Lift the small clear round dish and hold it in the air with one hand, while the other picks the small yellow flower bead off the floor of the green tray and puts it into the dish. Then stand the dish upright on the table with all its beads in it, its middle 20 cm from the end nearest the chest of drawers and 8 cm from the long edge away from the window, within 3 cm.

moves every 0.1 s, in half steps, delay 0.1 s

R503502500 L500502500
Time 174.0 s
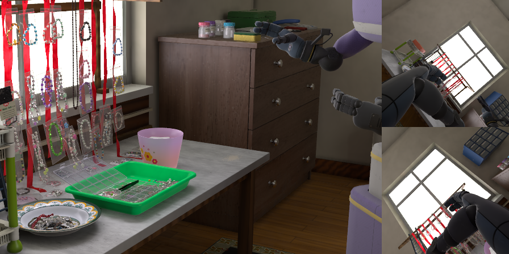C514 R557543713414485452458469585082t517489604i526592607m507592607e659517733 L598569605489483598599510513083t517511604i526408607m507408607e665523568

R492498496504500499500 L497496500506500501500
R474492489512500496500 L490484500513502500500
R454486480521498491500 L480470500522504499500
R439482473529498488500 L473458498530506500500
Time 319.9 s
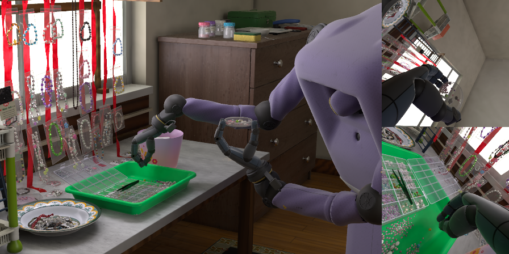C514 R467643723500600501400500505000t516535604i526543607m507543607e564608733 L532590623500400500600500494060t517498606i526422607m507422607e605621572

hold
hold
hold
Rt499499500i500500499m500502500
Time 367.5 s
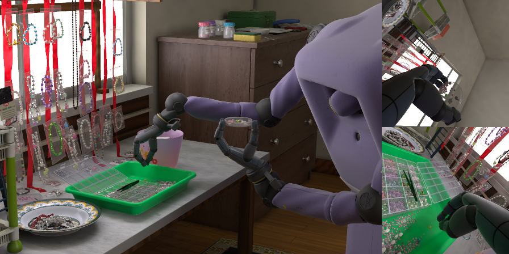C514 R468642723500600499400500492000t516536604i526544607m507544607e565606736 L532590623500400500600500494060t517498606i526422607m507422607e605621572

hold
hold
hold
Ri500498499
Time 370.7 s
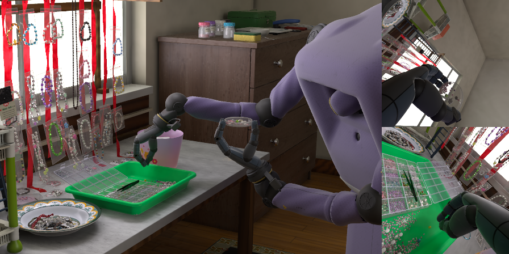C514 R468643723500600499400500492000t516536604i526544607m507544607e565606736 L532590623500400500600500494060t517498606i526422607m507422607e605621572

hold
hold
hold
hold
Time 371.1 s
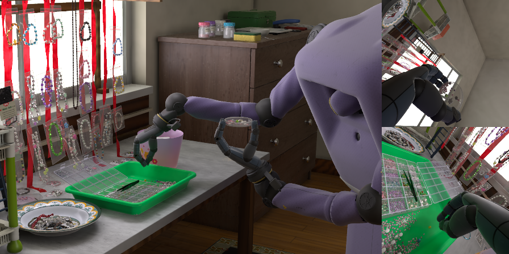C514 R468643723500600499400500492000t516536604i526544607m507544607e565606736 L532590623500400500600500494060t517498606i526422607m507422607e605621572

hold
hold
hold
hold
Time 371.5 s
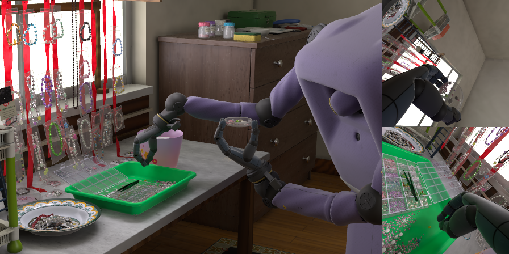C514 R468643723500600499400500492000t516536604i526544607m507544607e565606736 L532590623500400500600500494060t517498606i526422607m507422607e605621572

hold
hold
hold
hold
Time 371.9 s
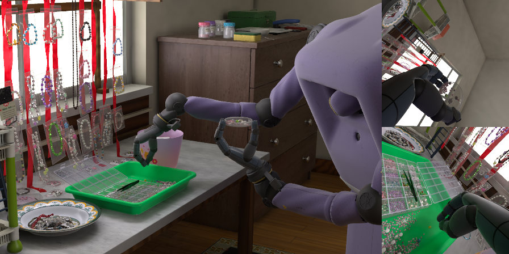C514 R468643723500600499400500492000t516536604i526544607m507544607e565606736 L532590623500400500600500494060t517498606i526422607m507422607e605621572

hold
hold
hold
hold
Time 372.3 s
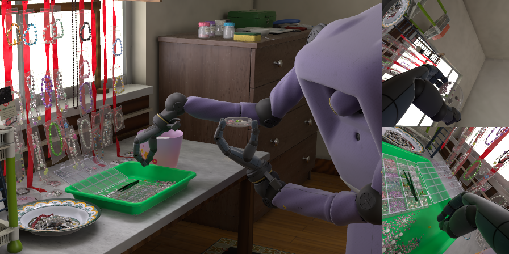C514 R468643723500600499400500492000t516536604i526544607m507544607e565606736 L532590623500400500600500494060t517498606i526422607m507422607e605621572

hold
hold
hold
hold
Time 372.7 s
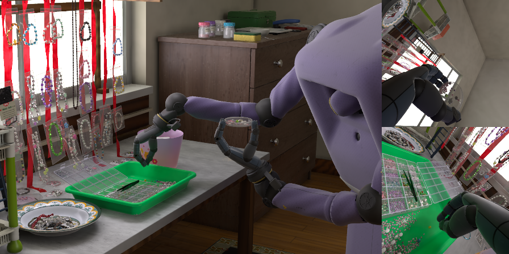C514 R468643723500600499400500492000t516536604i526544607m507544607e565606736 L532590623500400500600500494060t517498606i526422607m507422607e605621572

hold
hold
hold
hold
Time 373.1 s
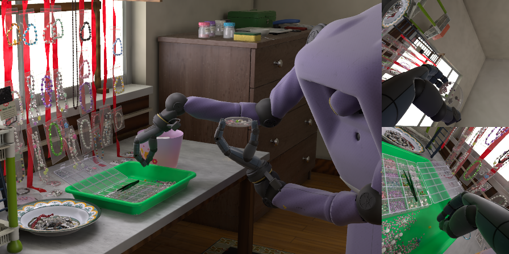C514 R468643723500600499400500492000t516536604i526544607m507544607e565606736 L532590623500400500600500494060t517498606i526422607m507422607e605621572

hold
hold
hold
hold
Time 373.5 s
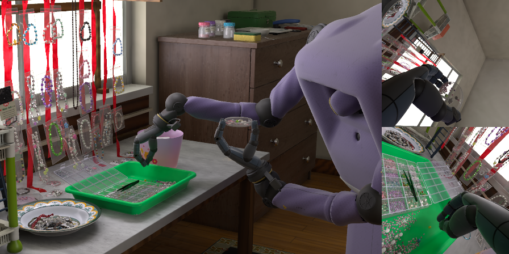C514 R468643723500600499400500492000t516536604i526544607m507544607e565606736 L532590623500400500600500494060t517498606i526422607m507422607e605621572

hold
hold
hold
hold
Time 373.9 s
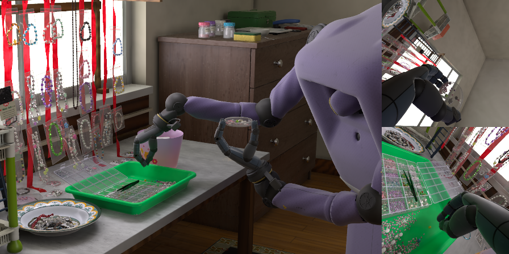C514 R468643723500600499400500492000t516536604i526544607m507544607e565606736 L532590623500400500600500494060t517498606i526422607m507422607e605621572

hold
hold
hold
hold
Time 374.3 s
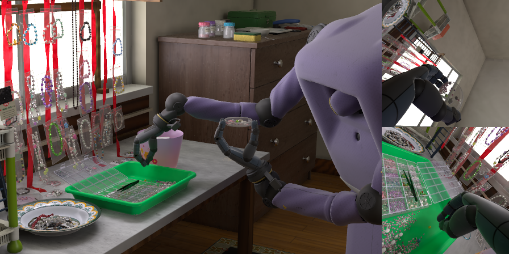C514 R468643723500600499400500492000t516536604i526544607m507544607e565606736 L532590623500400500600500494060t517498606i526422607m507422607e605621572

Rt500499500i500499499m500502500
Rt499495501i500504500m500507501
Rt499491501i500508500m500510501
Rt499491501i500508500m500510501
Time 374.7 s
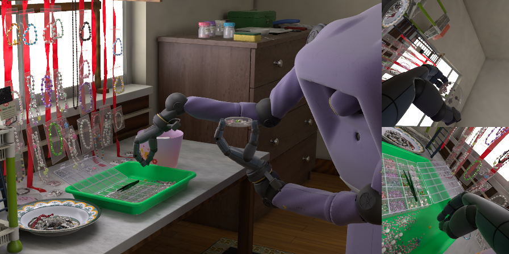C514 R468643723500600499400500492000t516533604i526546607m507546607e565606736 L532590623500400500600500494060t517498606i526422607m507422607e605621572

Rm500506500
Rt501497500
Rt501499500
hold
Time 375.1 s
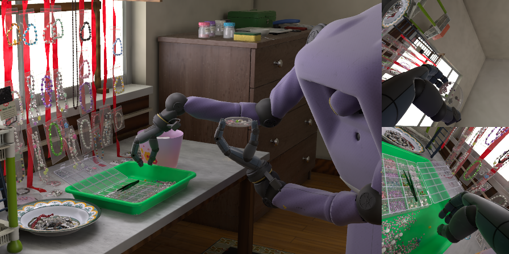C514 R468642723500600499400500492011t515526605i526553607m507553607e565606736 L532590623500400500600500494060t517498606i526422607m507422607e605621572

Rt501501501
Rm500500499
hold
hold
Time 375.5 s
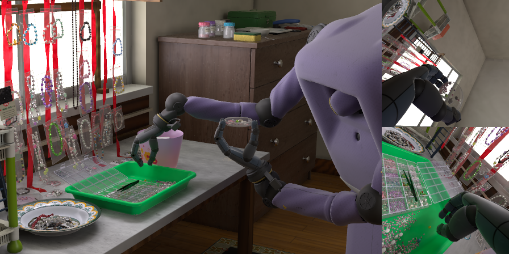C514 R468643723500600499400500492011t516527606i526553607m507553607e565606736 L532590623500400500600500494060t517498606i526422607m507422607e605621572

hold
hold
hold
R502506496500492500500
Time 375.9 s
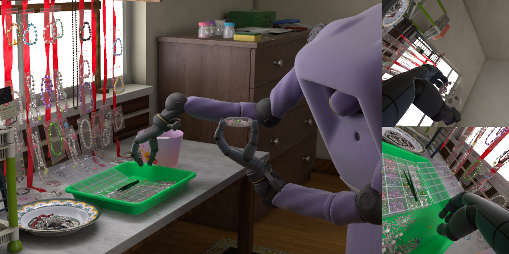C514 R468643723500600499400500492010t517527606i526553606m507553606e565606736 L532590623500400500600500494060t517498606i526422607m507422607e605621572

R501516492501484502500
R502524489501476502500
R502530486500472500500
R503534490500478500500
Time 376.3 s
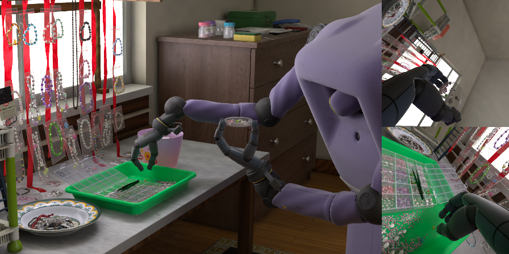C514 R468646721500600500402500479010t517527606i526553606m507553606e565606737 L532590623500400500600500494060t517498606i526422607m507422607e605621572

R502534493501488502500
R502526496
R503518498500498500500
R502510499
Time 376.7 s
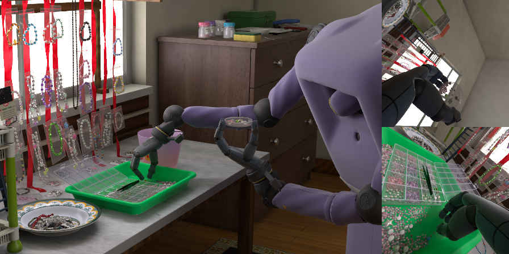C514 R468653720500600500404500471010t517527606i526553606m507553606e564606736 L532590623500400500600500494060t517498606i526422607m507422607e605621572

hold
hold
hold
hold
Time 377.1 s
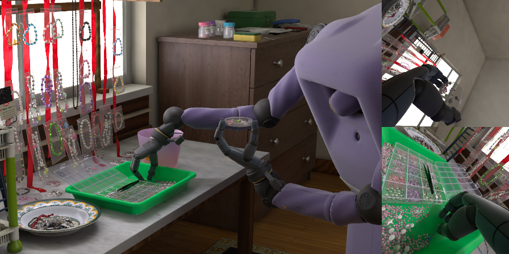C514 R468654719500600500405500470010t517527606i526553606m507553606e564606735 L532590623500400500600500494060t517498606i526422607m507422607e605621572

hold
hold
hold
hold
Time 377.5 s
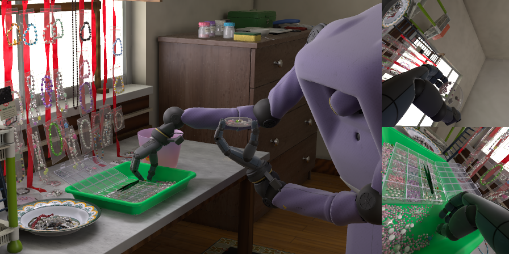C514 R468654719500600500405500470010t517527606i526553606m507553606e564606735 L532590623500400500600500494060t517498606i526422607m507422607e605621572

hold
hold
hold
hold
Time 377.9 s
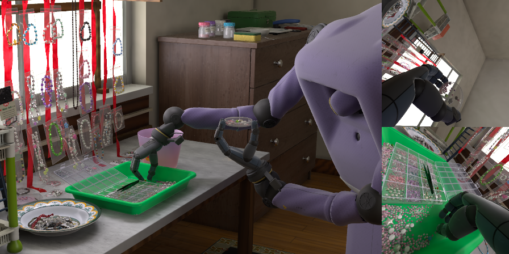C514 R468654719500600500405500470010t517527606i526553606m507553606e564606735 L532590623500400500600500494060t517498606i526422607m507422607e605621572

R503502500498500501500
hold
hold
hold
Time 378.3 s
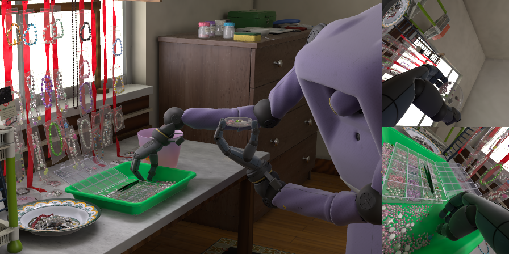C514 R469654720500600500405500470010t517527606i526553606m507553606e564607735 L532590623500400500600500494060t517498606i526422607m507422607e605621572

Rt500506500i500495500m500495500
hold
Rt500506500i500495500m500495500
Rt500506500i500495500m500495500
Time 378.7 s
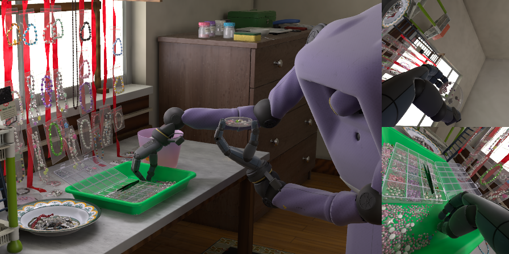C514 R469654720500600499405500470002t517531606i526549606m507549606e564607735 L532590623500400500600500494060t517498606i526422607m507422607e605621572

Rt500503499i500499500m500499500
Rt501510496i500494497m500496498
Rt502518492i500488494m500493497
Rt503523489i500484491m500491496
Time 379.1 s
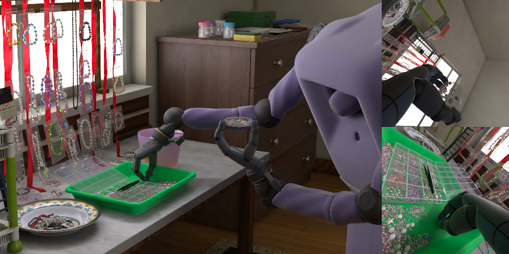C514 R469654720500600499405500470000t517537605i526546606m507546606e564607735 L532590623500400500600500494060t517498606i526422607m507422607e605621572

Rt502515494i500490495m500495498
Rt501509497i500494497m500498499
Rt501504499i500497499m500499500
Rt501503499i500497499
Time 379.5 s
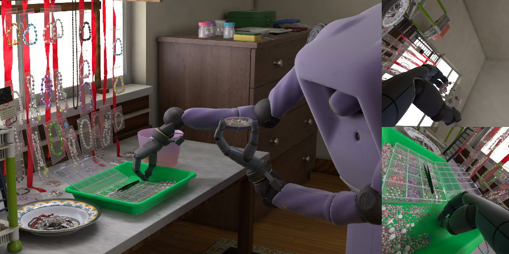C514 R469654720500600499405500470000t517538605i526544606m507545606e564607735 L532590623500400500600500494060t517498606i526422607m507422607e605621572

Rt501505498
Rt501506498i500495498m500498499
Rt501507497i500494497m500497499
Rt501508497
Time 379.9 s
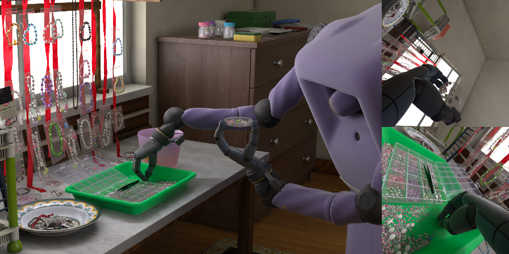C514 R469654720500600499405500470000t517538605i526545606m507545606e564607735 L532590623500400500600500494060t517498606i526422607m507422607e605621572

Ri500494497
hold
Rt501508497
hold
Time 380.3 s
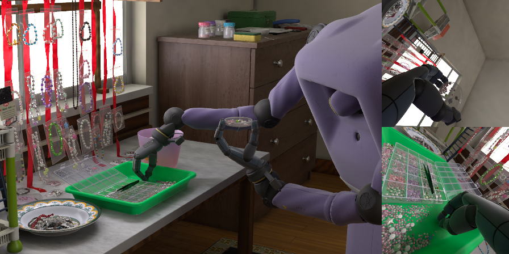C514 R469654720500600499405500470000t517538605i526545606m507545606e564607735 L532590623500400500600500494060t517498606i526422607m507422607e605621572

hold
hold
hold
hold
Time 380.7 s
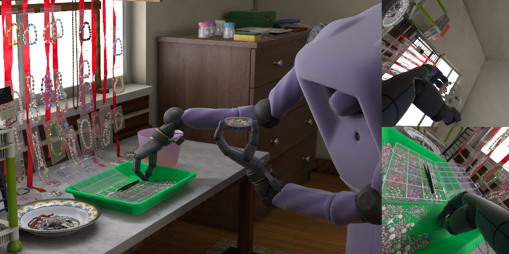C514 R469654720500600499405500470000t517538605i526545606m507545606e564607735 L532590623500400500600500494060t517498606i526422607m507422607e605621572

hold
hold
hold
hold
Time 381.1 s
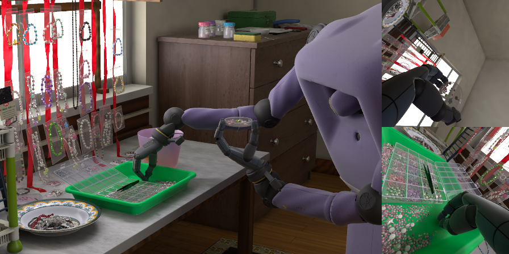C514 R469654720500600499405500470000t517538605i526545606m507545606e564607735 L532590623500400500600500494060t517498606i526422607m507422607e605621572

hold
hold
hold
hold
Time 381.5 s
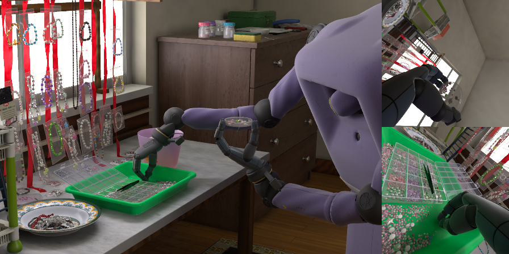C514 R469654720500600499405500470000t517538605i526545606m507545606e564607735 L532590623500400500600500494060t517498606i526422607m507422607e605621572

hold
hold
hold
hold
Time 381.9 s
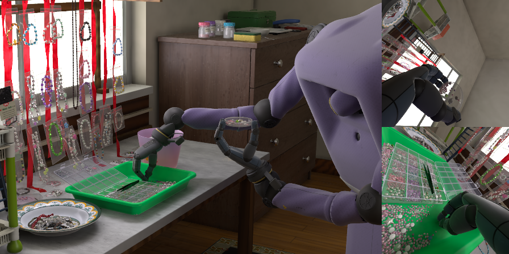C514 R469654720500600499405500470000t517538605i526545606m507545606e564607735 L532590623500400500600500494060t517498606i526422607m507422607e605621572

hold
hold
hold
hold
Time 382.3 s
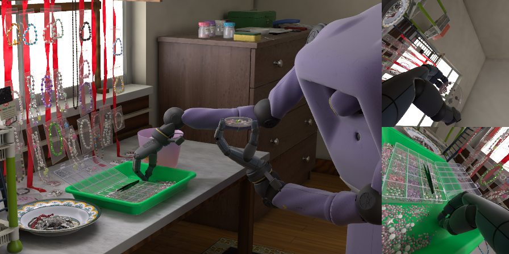C514 R469654720500600499405500470000t517538605i526545606m507545606e564607735 L532590623500400500600500494060t517498606i526422607m507422607e605621572

hold
hold
hold
hold
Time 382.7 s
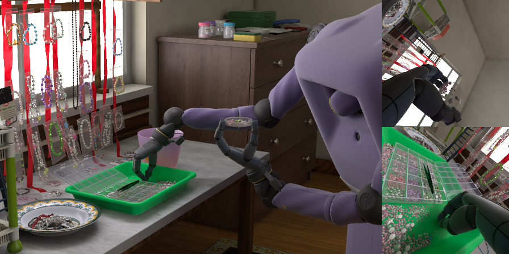C514 R469654720500600499405500470000t517538605i526545606m507545606e564607735 L532590623500400500600500494060t517498606i526422607m507422607e605621572

hold
hold
Rt501509497i500494497
Rt501509496
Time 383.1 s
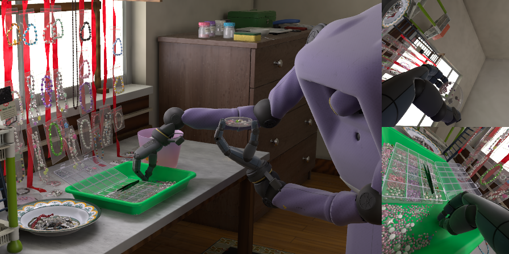C514 R469654720500600499405500470000t517538605i526545606m507545606e564607735 L532590623500400500600500494060t517498606i526422607m507422607e605621572

Ri500493496
Rt501509496m500497498
hold
hold
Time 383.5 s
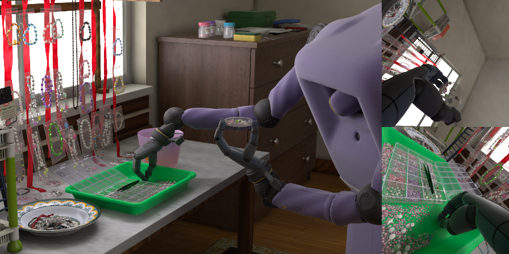C514 R469654720500600499405500470000t517538604i526544606m507544606e564607735 L532590623500400500600500494060t517498606i526422607m507422607e605621572

Rt501512495i500492496m500496498
Rt502514494i500490495m500495498
Rt502517492i500488493m500494497
Rt502515493i500489494
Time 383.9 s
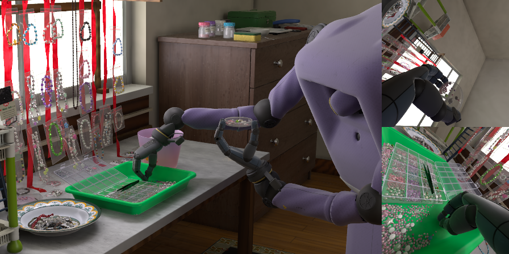C514 R469654720500600499405500470000t517539604i526544606m507544606e564607735 L532590623500400500600500494060t517498606i526422607m507422607e605621572

Rt502516493
Rt502517492i500488493
Rt502518491i500487493
Rt502513494i500490495m500495498
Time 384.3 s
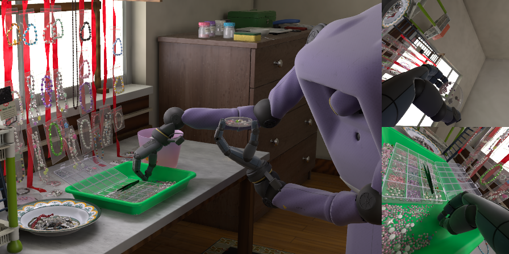C514 R469654720500600499405499470000t517539604i526544606m507544606e564607735 L532590623500400500600500494060t517498606i526422607m507422607e605621572

hold
hold
Rt501510496i500492496m500497498
Rt501505498i500496498m500498499
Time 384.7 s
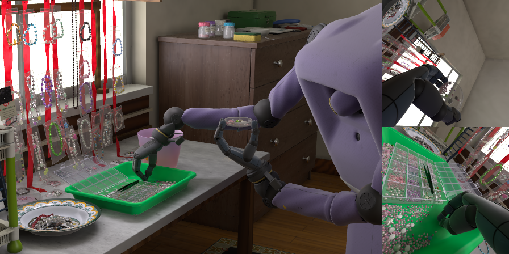C514 R469654720500600500405499470000t517539604i526544606m507544606e564607735 L532590623500400500600500494060t517498606i526422607m507422607e605621572

Rt501502499i500497499m500499500
Rt501503499
Rt501505498i500496498m500498499
Rt501507498i500495498
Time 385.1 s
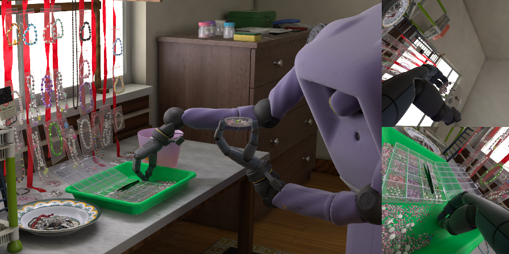C514 R469654720500600500405500470000t517538605i526545606m507545606e564607735 L532590623500400500600500494060t517498606i526422607m507422607e605621572

Rt501508497i500495497
Rt501508497i500494497m500497499
Rt501509497
Rt501510496i500493496m500497498
